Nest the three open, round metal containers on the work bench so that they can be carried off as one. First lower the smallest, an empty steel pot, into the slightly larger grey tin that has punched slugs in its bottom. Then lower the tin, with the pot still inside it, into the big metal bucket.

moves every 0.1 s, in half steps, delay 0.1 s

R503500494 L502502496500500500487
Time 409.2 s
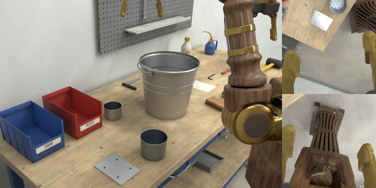C527 R606574501501600500600499507100e665533452 L502550474500600500600500507100e555519420

R502498496 L499514506502498502500
L492538521504496502474
L484568540508494503500
L477592554510490503461
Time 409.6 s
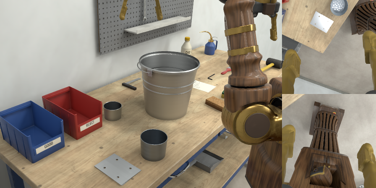C527 R606573501501600500600499507100e665533451 L502553476500600501600500508100e555519421

L474606565514486505500
L472614569517484506460
L470616571521482508467
L471616573523480508474
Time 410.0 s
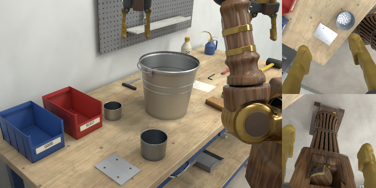C527 R606573501501600500600499507100e665533451 L497571488497600509599501516051e554521425

L471616573525478510500e485542580
L471618573525478510484
L470618571525478510500
L471616573525478510500
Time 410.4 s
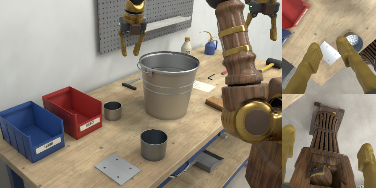C527 R606573501501600500600499507100e665533451 L492591501491597521596503528022e553524432

L468616571525476510500
L468616571525476510500
L468616571525478510500
L470616571525478510500
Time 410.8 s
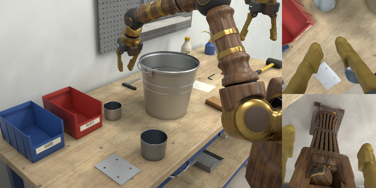C527 R606573501501600500600499507100e665533451 L487610513483593531591503540022e549530441

L470616569523480510500
L468616567523480508500
L468618565521482508500
L468620563519484506500
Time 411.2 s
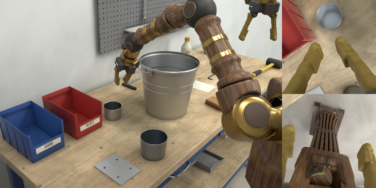C527 R606573501501600500600499507100e665533451 L483627524475589539587502550022e543540451

L471620553514488505500
L474614545
L479600530506496503500
L484582520
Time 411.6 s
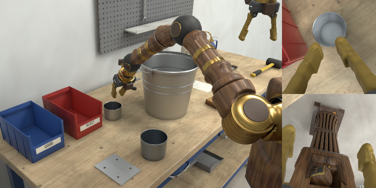C527 R606573501501600500600499507100e665533451 L477650535470585544583500556022e537556460

L489556509
hold
hold
hold
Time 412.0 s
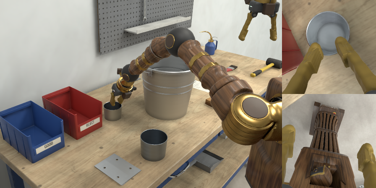C527 R606573501501600500600499507100e665533451 L476659538469584544582500557022e533566463

hold
L497498492
L495502494
L490514503
L483528514
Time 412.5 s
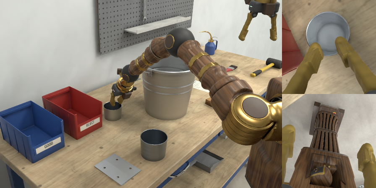C527 R606573501501600500600499507100e665533451 L476659538469584545582500557022e533566463

L478544520500500498500
L476550522
L482546518
L487534511502500500540
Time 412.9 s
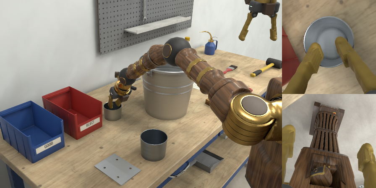C527 R606573501501600500600499507100e665533451 L472666542470584544582500557022e532576466

L494518501502500502540
L497506494502500502540
L499498490
hold
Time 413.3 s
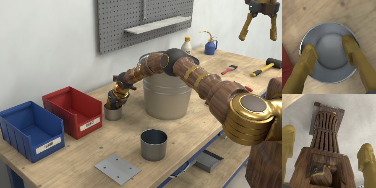C527 R606573501501600500600499507100e665533451 L471671545470584545583500556044e531584467

hold
hold
hold
hold
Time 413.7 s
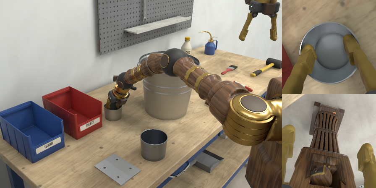C527 R606573501501600500600499507100e665533451 L471671545470584545583500556046e531584467

hold
hold
hold
hold
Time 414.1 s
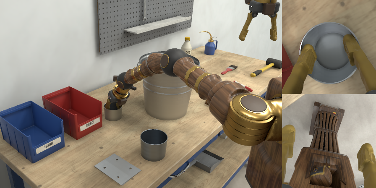C527 R606573501501600500600499507100e665533451 L471671545470584545583500556046e531584467

hold
hold
hold
hold
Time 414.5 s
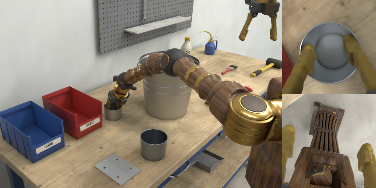C527 R606573501501600500600499507100e665533451 L471671545470584545583500556046e531584467

hold
hold
hold
hold
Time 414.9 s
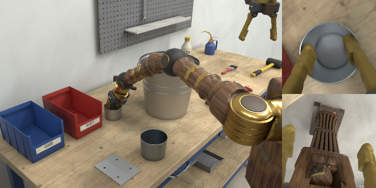C527 R606573501501600500600499507100e665533451 L471671545470584545583500556046e531584467

hold
hold
hold
hold
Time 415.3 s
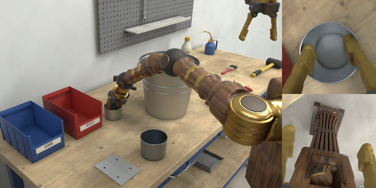C527 R606573501501600500600499507100e665533451 L471671545470584545583500556046e531584467

hold
hold
hold
hold
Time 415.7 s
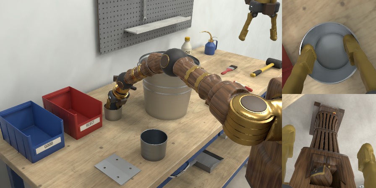C527 R606573501501600500600499507100e665533451 L471671545470584545583500556046e531584467

hold
hold
hold
hold
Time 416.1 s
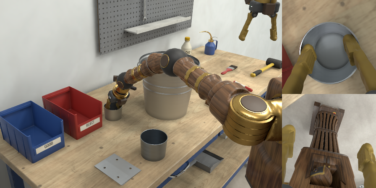C527 R606573501501600500600499507100e665533451 L471671545470584545583500556046e531584467

hold
hold
hold
hold
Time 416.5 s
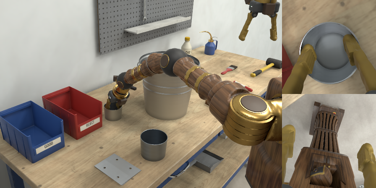C527 R606573501501600500600499507100e665533451 L471671545470584545583500556046e531584467

hold
hold
hold
hold
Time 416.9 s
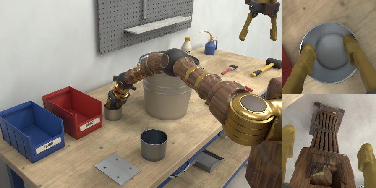C527 R606573501501600500600499507100e665533451 L471671545470584545583500556046e531584467

hold
hold
hold
hold
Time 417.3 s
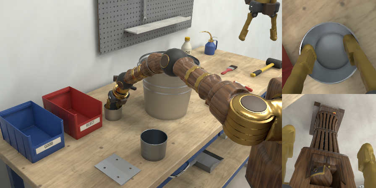C527 R606573501501600500600499507100e665533451 L471671545470584545583500556046e531584467

hold
hold
hold
hold
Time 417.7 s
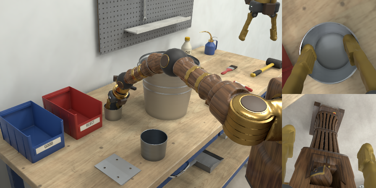C527 R606573501501600500600499507100e665533451 L471671545470584545583500556046e531584467

hold
L499492488
L499476490
L499454490502498500500
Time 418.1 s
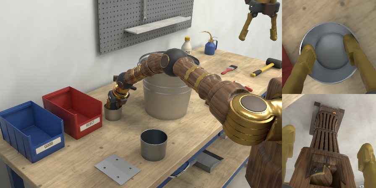C527 R606573501501600500600499507100e665533451 L471671545470584545583500556046e531584467

L499420490e517494508
L503398484502494500500e527474510
L511384471500490500500
L524384456500484500500
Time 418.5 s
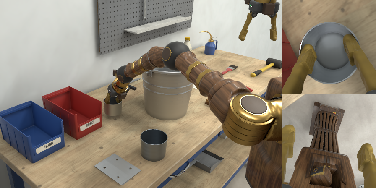C527 R606573501501600500600499507100e665533451 L471663545470584545582500557046e532577466

L540400430500478500500
L554422407500476502500
L564448390500472502500
L569466381500470500500
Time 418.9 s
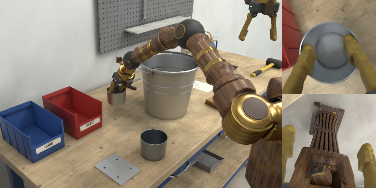C527 R606573501501600499600499507100e665533452 L477645536465584542576499565046e542557463

L571480379500468500500
L573488377500468500500
L573494377498468500500
L575498375498468498500
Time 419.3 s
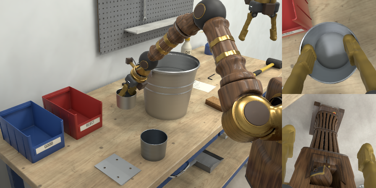C527 R606573501501600499600499507100e665533452 L489641518458584536564499577046e554542456

L575502375498470498500
L573504377500472500500
L571506377500476500500
L569508383498480500500
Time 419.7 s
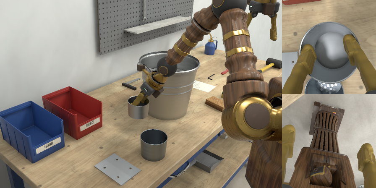C527 R606573501501600499600499507100e665533452 L500640501454584529552499585046e564534449

L562512394
L552516409498492500500
L538524432
L522528456e486518523
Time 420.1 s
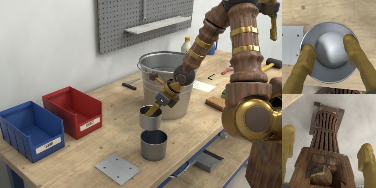C527 R606573501501600500600499507100e665533452 L513642482451584524544500590046e567528442

L510522475e493524531
Le505524532
hold
L499500492
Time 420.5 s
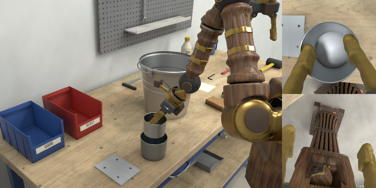C527 R606574501501600500600499507100e665533451 L516646477451584524543500590046e562528441

hold
hold
hold
hold
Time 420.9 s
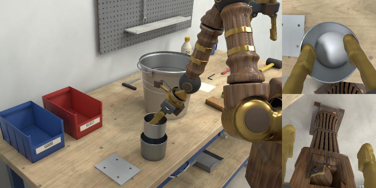C527 R606573501501600500600499507100e665533451 L516646477451584523543500590046e562528441

L497498490
L497498488
hold
hold
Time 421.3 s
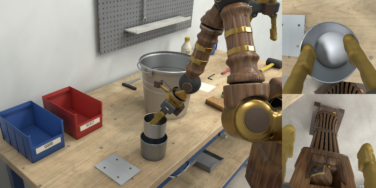C527 R606573501501600500600499507100e665533451 L516646477451584523543500590046e562528441

L497500492
hold
hold
hold
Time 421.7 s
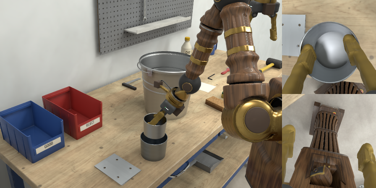C527 R606573501501600500600499507100e665533451 L516646476451584523543500590046e561528441

hold
hold
hold
hold
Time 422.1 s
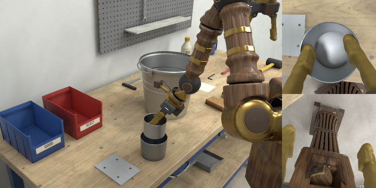C527 R606573501501600500600499507100e665533451 L516646476451584523543500590046e561528441

hold
hold
hold
hold
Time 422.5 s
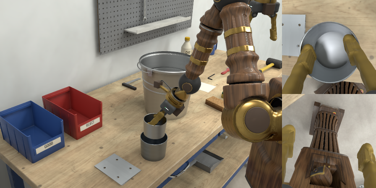C527 R606573501501600500600499507100e665533451 L516646476451584523543500590046e561528441

hold
hold
hold
hold
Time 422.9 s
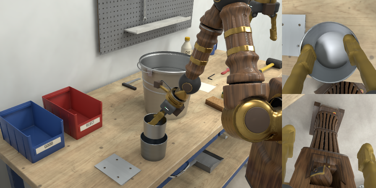C527 R606573501501600500600499507100e665533451 L516646476451584523543500590046e561528441

hold
hold
hold
hold
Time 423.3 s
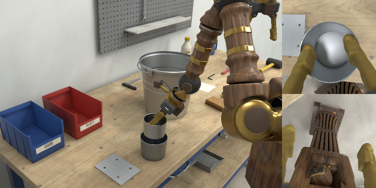C527 R606573501501600500600499507100e665533451 L516646476451584523543500590046e561528441

hold
hold
hold
hold
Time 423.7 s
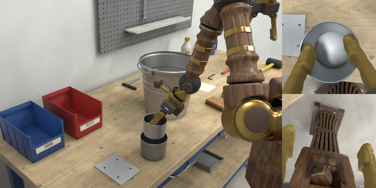C527 R606573501501600500600499507100e665533451 L516646476451584523543500590046e561528441

hold
hold
hold
hold
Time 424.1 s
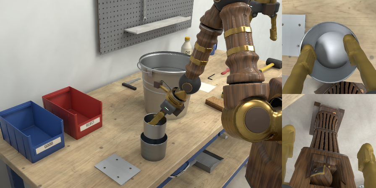C527 R606573501501600500600499507100e665533451 L516646476451584523543500590046e561528441

hold
hold
hold
hold
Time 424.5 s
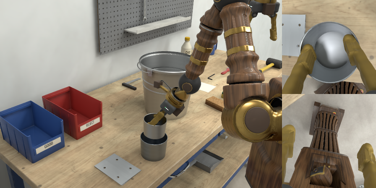C527 R606573501501600500600499507100e665533451 L516646476451584523543500590046e561528441

hold
hold
hold
hold
